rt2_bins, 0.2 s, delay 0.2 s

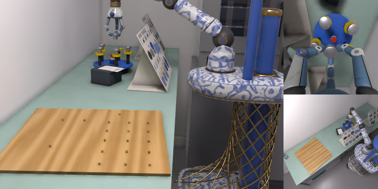R 657 -105 226, 0 1 -100, 87 -50 0, 34, tips 0 -25 146, 21 12 147, -22 13 146. Base. Camera 252 1863 530, 12 -94 -32, -99 -13 2

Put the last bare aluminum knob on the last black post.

0 128 128 128 128 128 128 221 128 128 128 128 128 128 128 128 128 128 107 128
